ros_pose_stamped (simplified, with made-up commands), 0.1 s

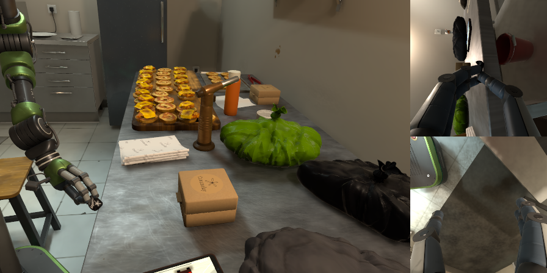R 599 -221 825, 0 0 -100, 100 0 0, 126, tips 0 -75 146, 12 74 147, -12 74 147. L 364 208 817, 97 9 -22, -22 -1 -97, 0, tips 0 6 144, 12 -4 146, -12 -4 146. Camera 889 -74 1271, -50 74 -45, 81 58 6
right_pose: {position: {x: 0.5994, y: -0.2208, z: 0.8249}, orientation: {x: -0.707, y: -0.707, z: 0.001, w: 0.001}}
right_gripper: {position: 0.1261}
right_thumb: {thumb_x: 0.0000, thumb_y: -0.0748, thumb_z: 0.1456}
right_index: {index_x: 0.0115, index_y: 0.0736, index_z: 0.1467}
right_middle: {middle_x: -0.0115, middle_y: 0.0736, middle_z: 0.1467}
left_pose: {position: {x: 0.3636, y: 0.2083, z: 0.8175}, orientation: {x: -0.576, y: 0.529, z: -0.419, w: 0.462}}
left_gripper: {position: 0.0000}
left_thumb: {thumb_x: 0.0000, thumb_y: 0.0058, thumb_z: 0.1438}
left_index: {index_x: 0.0115, index_y: -0.0040, index_z: 0.1463}
left_middle: {middle_x: -0.0115, middle_y: -0.0038, middle_z: 0.1456}

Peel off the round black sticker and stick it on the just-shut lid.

right_pose: {position: {x: 0.5994, y: -0.2208, z: 0.8249}, orientation: {x: -0.707, y: -0.707, z: 0.000, w: 0.000}}
left_pose: {position: {x: 0.3786, y: 0.2050, z: 0.8546}, orientation: {x: -0.586, y: 0.577, z: -0.387, w: 0.417}}
left_thumb: {thumb_x: 0.0000, thumb_y: -0.0034, thumb_z: 0.1391}
left_index: {index_x: 0.0115, index_y: 0.0053, index_z: 0.1421}
left_middle: {middle_x: -0.0115, middle_y: 0.0026, middle_z: 0.1419}
